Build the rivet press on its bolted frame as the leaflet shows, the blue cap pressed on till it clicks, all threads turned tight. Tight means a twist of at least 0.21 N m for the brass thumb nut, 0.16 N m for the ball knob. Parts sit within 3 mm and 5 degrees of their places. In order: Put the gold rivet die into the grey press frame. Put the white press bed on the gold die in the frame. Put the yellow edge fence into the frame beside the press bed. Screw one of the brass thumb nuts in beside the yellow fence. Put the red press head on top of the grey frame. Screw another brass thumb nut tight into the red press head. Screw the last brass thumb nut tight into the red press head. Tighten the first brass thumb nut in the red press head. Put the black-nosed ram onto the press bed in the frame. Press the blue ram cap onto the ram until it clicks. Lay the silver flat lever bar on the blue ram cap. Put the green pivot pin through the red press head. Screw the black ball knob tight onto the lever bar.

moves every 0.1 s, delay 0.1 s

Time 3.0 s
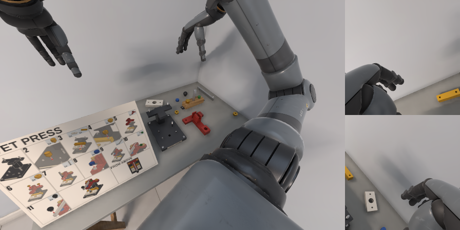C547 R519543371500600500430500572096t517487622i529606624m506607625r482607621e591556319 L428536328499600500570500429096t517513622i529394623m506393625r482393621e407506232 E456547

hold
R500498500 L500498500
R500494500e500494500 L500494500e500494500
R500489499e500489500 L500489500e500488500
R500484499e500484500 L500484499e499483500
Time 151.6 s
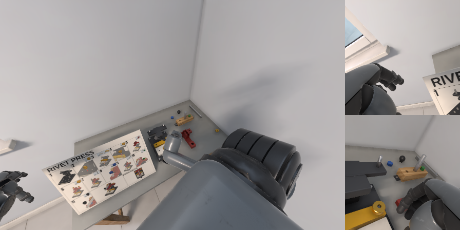C547 R501671346482598507541500591035t516521624i526572625m506572625r487540567e571619266 L364624271500600500582500442096t517513622i529394623m506393625r482393621e403599171 E456547

hold
hold
hold
B499500501
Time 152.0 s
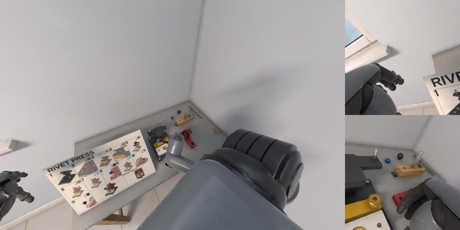C547 R503671343482598507541500591035t516521624i526572625m506572625r487540567e574617264 L364625271500600500582500442096t517513622i529394623m506393625r482393621e403599171 E456547

B490500510
B476499527
L502498496 B461498545
R502497495 B452498554
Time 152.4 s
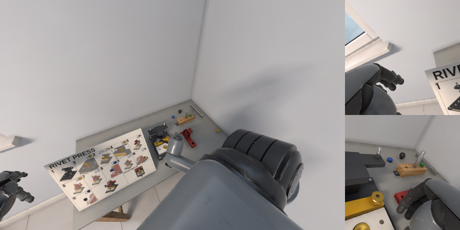C548 R504672342483598507541501591035t516521624i526572625m506572625r487540567e575617262 L365625270501600499582499442096t517513622i529394623m506393625r482393621e405598169 E456547

B451498553
L502498498 B458498546
B471499532
L497503507 B487500512
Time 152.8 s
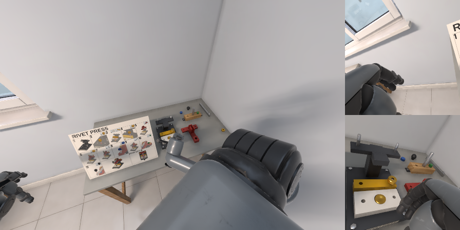C547 R502671344482598508541500591035t516521624i526572625m506572625r487540567e572618267 L364624272500600501582500442096t517513622i529394623m506393625r482393621e402599173 E456547

R498503504 L497503507
hold
R500500501
hold
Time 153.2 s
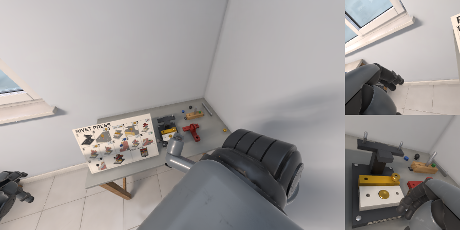C547 R503672343482598507541501591035t516521624i526572625m506572625r487540567e574617263 L365625271501600500582499442096t517513622i529394623m506393625r482393621e404599170 E456547

hold
hold
L499501502
hold
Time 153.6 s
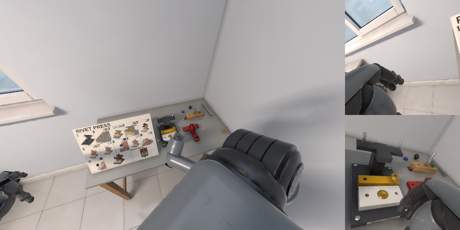C547 R503671343482598507541500591035t516521624i526572625m506572625r487540567e573617265 L364624271500600500582500442096t517513622i529394623m506393625r482393621e403599171 E456547

hold
R506499505500502500500t500498500i500503500m500503500
R513498511500505500500t500495500i501506500m500505500
R519497518500509500500m500505500
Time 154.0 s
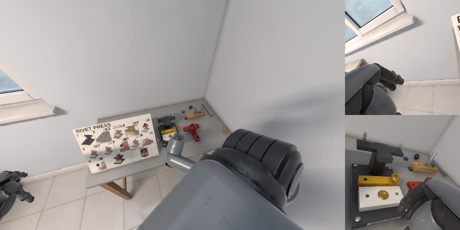C547 R504671344482598508542500591035t516521624i526572625m506573625r487540567e574617264 L364625271500600500582500442096t517513622i529394623m506393625r482393621e403599171 E456547

R522497523500512500500
R525496526500515500500e493504507
R526496526501518500500e491505509
R525495525501519500500
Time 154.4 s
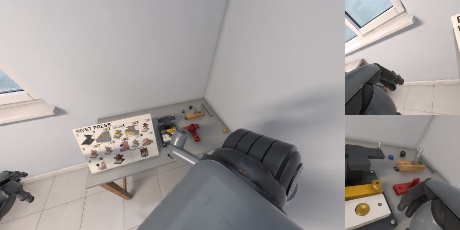C547 R513670353484598510557501582045t516516624i526578625m506578625r487540567e572619266 L365625271500600500582500442096t517513622i529394623m506393625r482393621e403599171 E456547

R524496524500519500500
R524496524500519500500
R524496524501519500500
R525496525501519500500e488504518
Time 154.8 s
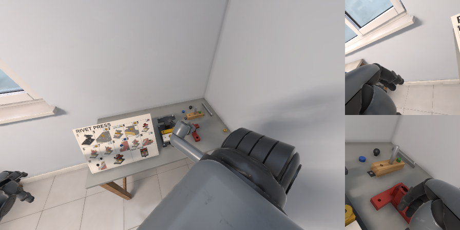C547 R524668364487598515578501563045t516516624i526578625m506578625r487540567e565622270 L364625271500600500582500442096t517513622i529394623m506393625r482393621e403599171 E456547

R525496526501518500500
R526497526500516499500
R524500524500514499500
R518505519501510500500
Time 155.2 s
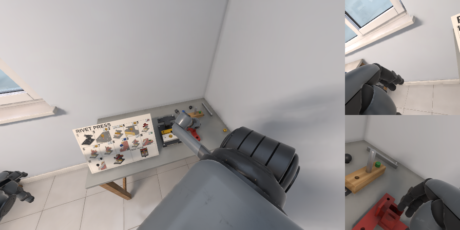C547 R535667376492598519592500540045t516516624i526578625m506578625r487540567e560623278 L364625271500600500582500442096t517513622i529394623m506393625r482393621e403599171 E456547

R511508511501506500500
R506506504500503500500
hold
hold
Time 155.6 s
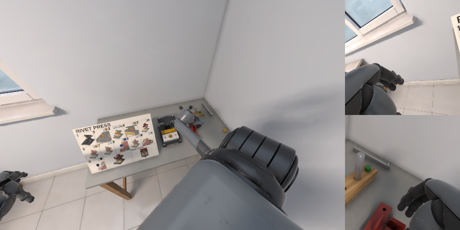C547 R541670381494598520595500530045t516516624i526578625m506578625r487540567e557623283 L364625271500600500582500442096t517513622i529394623m506393625r482393621e403599171 E456547

R499500500
hold
R500504500
R500509500
R500514500500500499500
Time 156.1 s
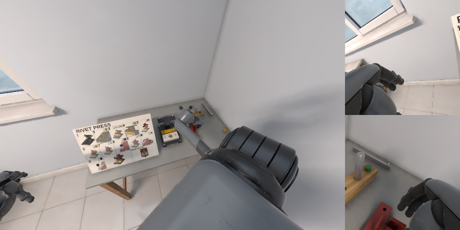C547 R541670381494598520595500530045t516516624i526578625m506578625r487540567e557623283 L364625271500600500582500442096t517513622i529394623m506393625r482393621e403599171 E456547

R500516501
R500517500e501499502
R500516500
R501514500501500500500
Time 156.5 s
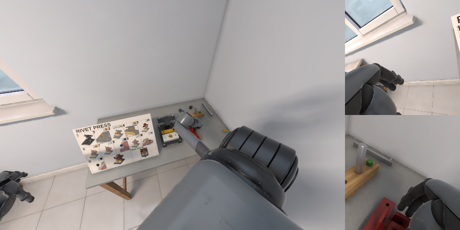C547 R541677381494598520595499530045t516516624i526578625m506578625r487540567e557623283 L365625271500600500582500442096t517513622i529394623m506393625r482393621e403599171 E456547

R501511500
R500508499
R499506500t500504500i500497500m500497500
R500504500i500495500m500495500
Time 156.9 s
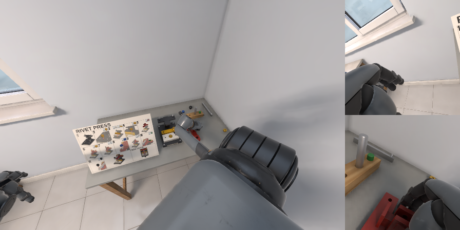C547 R541682381494598520595499530045t516516624i526578625m506578625r487540567e556623284 L364625271500600500582500442096t517513622i529394623m506393625r482393621e403599171 E456547

R500503500i500499500m500499500
R500502500t501510498i500496499m500496499r500500499
Rt500501500i500498500m500499500r500500499
Rt501506499i500496500m500496499
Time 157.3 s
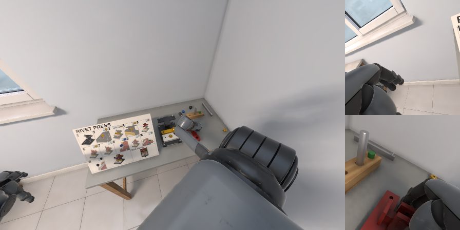C547 R541684381494598520595499530037t517521624i526575625m506575625r487540567e556623284 L364625271500600500582500442096t517513622i529394623m506393625r482393621e403599171 E456547

Rt500499500i500500501m500499500r500500501
Rt500503500i499495500m500494500r500500501
Rt500502501m500491501
Ri499494500m500496501
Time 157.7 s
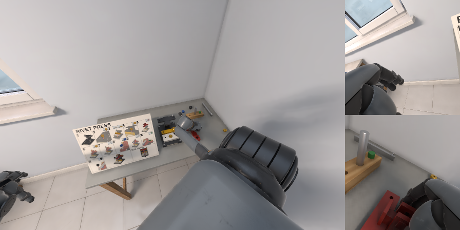C547 R541684382494598520595499530027t517526623i526570625m506569625r487540567e556623284 L364625271500600500582500442096t517513622i529394623m506393625r482393621e403599171 E456547

Rt500503500i500500499m500502500
Rt501509498i500496499m500496498r500500499
Rt502523492i499489497m500488495r500500497
Rt504534485i498482494m500481492
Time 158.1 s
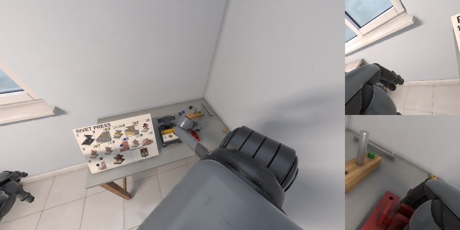C547 R541684381494598520595499530025t517527624i525568624m506568625r487540567e556623284 L365625271500600500582500442096t517513622i529394623m506393625r482393621e403599171 E456547

Rt504535485i498481494m500481492r500500497
Rt504535485i498481494m500481492r500500497
Rr500500497
Rr500500497
Rr500500497
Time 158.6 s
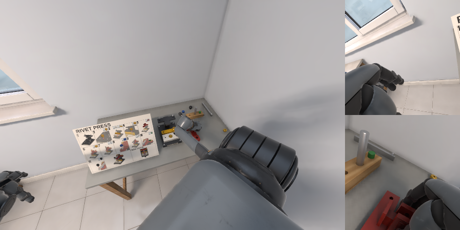C547 R541684382494598520595499530022t517529623i525567624m506567624r487540562e556623284 L364625271500600500582500442096t517513622i529394623m506393625r482393621e403599171 E456547

Rt505533486i499483495m500482493
R500496500t505532487m500483493r500501497
R500492500t504531487
R500485500t504530488i499484495
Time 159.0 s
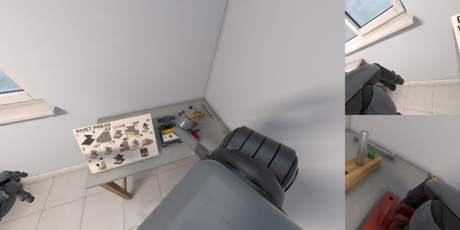C547 R541684381495598520595499530022t516529623i525567625m506567625r487540559e556623284 L364625271500600500582500442096t517513622i529394623m506393625r482393621e403599171 E456547

R499478499t504529489i499485495m500484494r500501499
R497471497t504528489m500485494
R493464494t504527490r500501499
R486460490i499486496r500501499e500501498
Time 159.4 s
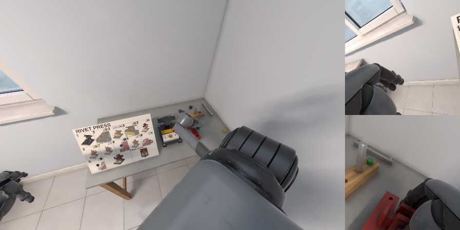C547 R540674381494598520595499530022t516528623i525567625m506567625r487542557e556623282 L364625271500600500582500442096t517513622i529394623m506393625r482393621e403599170 E456547

R478460485t504526490e497501499
R469466480e490503498
R462473478e484504498
R457478481e479504502
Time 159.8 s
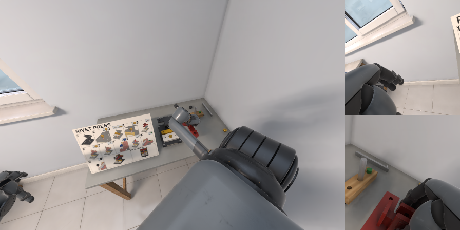C547 R532660375494598521595499530022t517528623i525567625m506567625r486543556e555624281 L364624271500600500582500442096t517513622i529394623m506393625r482393621e403599170 E456547

R454479488e474503509
R454480499e469501519
R455480510e467498526
R459481518e466494530
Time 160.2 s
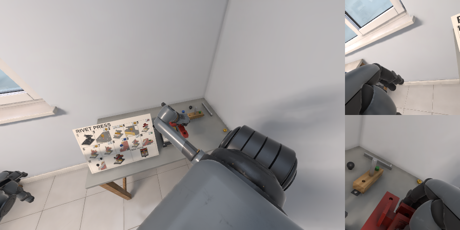C547 R513651370495598521595499530022t517528623i525567625m506567625r486543556e544625285 L364625271500600500582500442096t517513622i529394623m506393625r482393621e403599171 E456547

R464483522e468491530
R469487522e473490526
R475491518e478491521
R483498512500500501500
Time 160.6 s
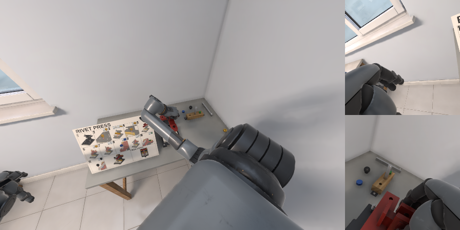C547 R497645379495598520595499530022t517528623i525567625m506567625r486543556e531622297 L365625271500600500582500442096t517513622i529394623m506393625r482393621e404599170 E456547

R490504507
R496503503
R499499500
hold
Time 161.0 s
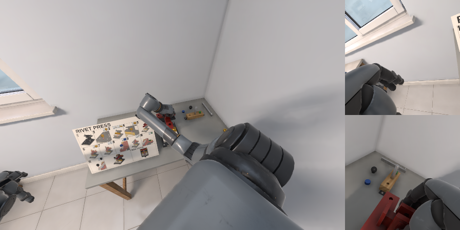C547 R491647383494598520595500530022t517528623i525567625m506567625r486543556e526620300 L365625271500600500582500442096t517513622i529394623m506393625r482393621e404599170 E456547

hold
hold
hold
R501501499501500499500
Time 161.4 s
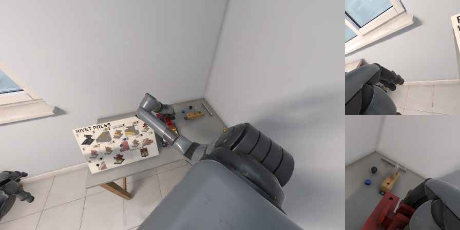C547 R491646383494598520595500530022t517528623i525567625m506567625r486543556e526620300 L364625271500600500582500442096t517513622i529394623m506393625r482393621e403599171 E456547

R502503499501500497500
R502503499501500498500
R500501500
R500500499
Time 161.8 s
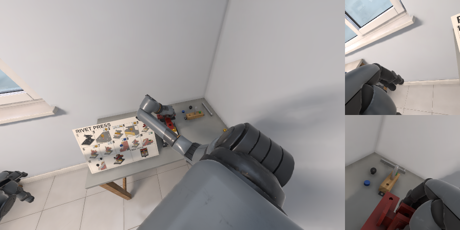C547 R492648383496598521595497530022t517528623i525567625m506567625r486543556e527620300 L364625271500600500582500442096t517513622i529394623m506393625r482393621e403599170 E456547

R501499499
R501499500
R499498500
hold
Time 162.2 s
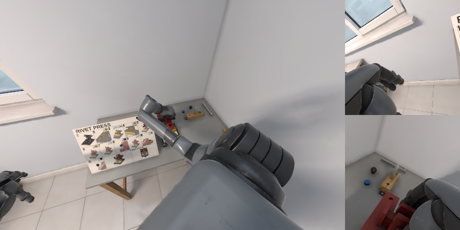C547 R492649383496598521595497530022t517528623i525567625m506567625r486543556e527621300 L364625271500600500582500442096t517513622i529394623m506393625r482393621e403599171 E456547

R499498498
R500499498
R501499498
hold
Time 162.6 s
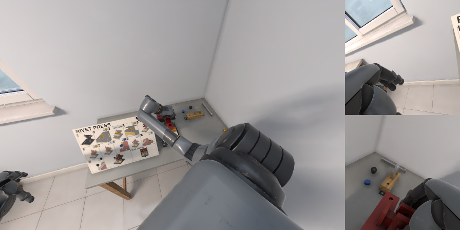C547 R491649383496598521595497530022t517528623i525567625m506567625r486543556e527621300 L365625271500600500582500442096t517513622i529394623m506393625r482393621e403599170 E456547

R501498500
R501500500
R500501499
hold
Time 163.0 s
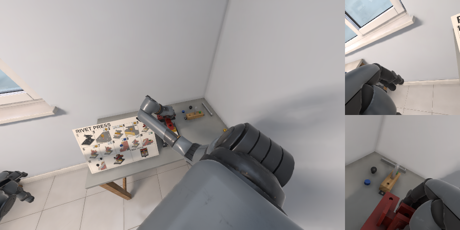C547 R492650383496598521595497530022t517528623i525567625m506567625r486543556e527621300 L364625271500600500582500442096t517513622i529394623m506393625r482393621e403599170 E456547

R500499499
hold
R500498499
hold
hold
R500497499
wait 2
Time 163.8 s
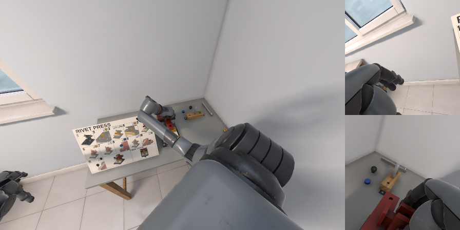C547 R492650383496598521595497530022t517528623i525567625m506567625r486543556e527621299 L364625271500600500582500442096t517513622i529394623m506393625r482393621e403599170 E456547

hold
R501500499
R501503498500499499500
R500505498
R500506499
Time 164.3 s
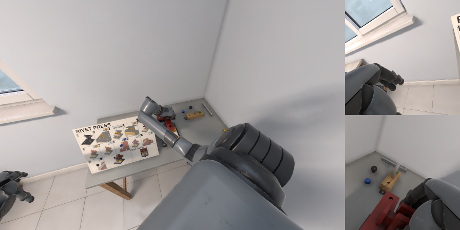C547 R492652383497598521595497531022t517528623i525567625m506567625r486543556e527621299 L364625271500600500582500442096t517513622i529394623m506393625r482393621e403599170 E456547

R500506499
R500505499
R500503500
R501502500
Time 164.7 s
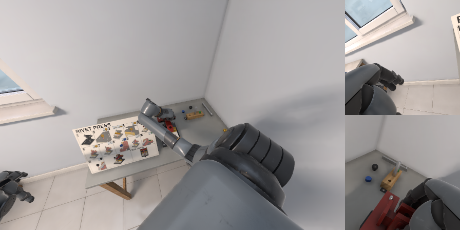C547 R492655383497598521595497531022t517528623i525567625m506567625r486543556e527621298 L365625271500600500582500442096t517513622i529394623m506393625r482393621e403599170 E456547

R500501500
R500500499
hold
hold
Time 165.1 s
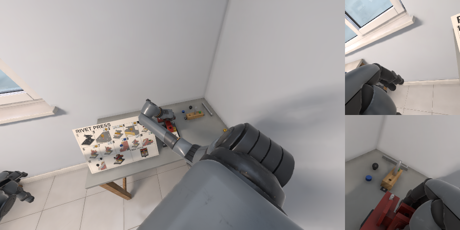C547 R492656383497598521595497531022t517528623i525567625m506567625r486543556e527621298 L364625271500600500582500442096t517513622i529394623m506393625r482393621e403599170 E456547

R500499500t501514496i499493498m500493497
Rt501500500i500499500m500499500
Rt500499500i500501500m500501500
Rt500499500i500502500m500502500
Rt500499500i500502500m500502500
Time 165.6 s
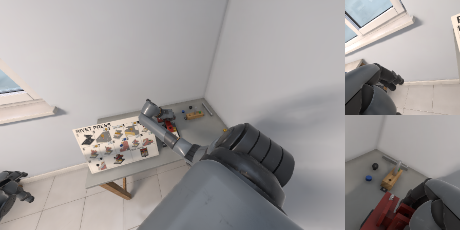C547 R491656383497598521595497531027t517526624i525569625m506569625r486543556e527621299 L364625271500600500582500442096t517513622i529394623m506393625r482393621e403599171 E456547

Rt500498500i500503500m500503500
Rt500494500i500505500m500505500r500499504
Rt500495500i500503500m500503500r500499505
Rm500502499r500500506
Rt500499500r500499506
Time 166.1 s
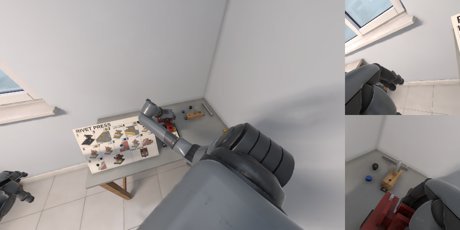C547 R491656383497598521595497531036t517521623i526573625m506573625r487542560e527621299 L364625271500600500582500442096t517513622i529394623m506393625r482393621e403599171 E456547

Rr500499505
hold
Rr500499502
hold
hold
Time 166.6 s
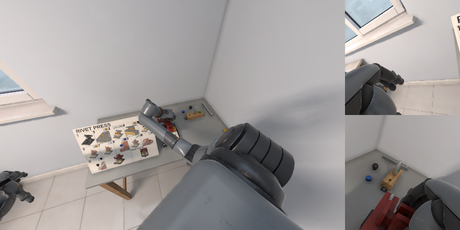C547 R492656383497598521595497531036t517520623i526573625m506573624r487540566e527621299 L364625271500600500582500442096t517513622i529394623m506393625r482393621e403599171 E456547

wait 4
R501497500 L500495500
R501493500 L500490500
R500491500 L500485500
R500491500 L500484500
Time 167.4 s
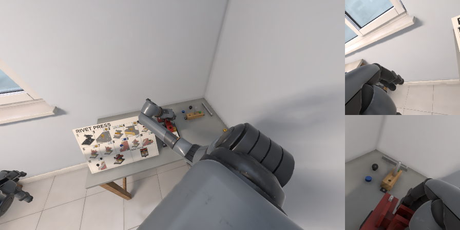C547 R492655383497598521595497531036t517520623i526573625m506573624r487540566e527621299 L365623271501600500582500442096t517513622i529394623m506393625r482393621e403598171 E456547

R500491500 L500490500
R500491500
R500489500
R500487500
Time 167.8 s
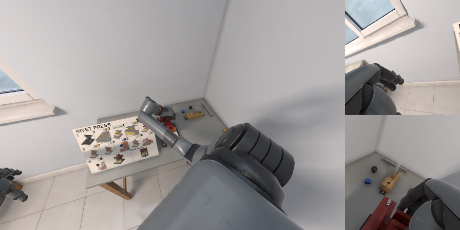C547 R492651383497598521595497531036t517520623i526573625m506573624r487540566e527621299 L364618271500600500582500442096t517513622i529394623m506393625r482393621e402597172 E456547

R500482499500498500500e503498505
R499478497500495499500
R496481492500490497500e503502496
R493487487500485496500e503505489
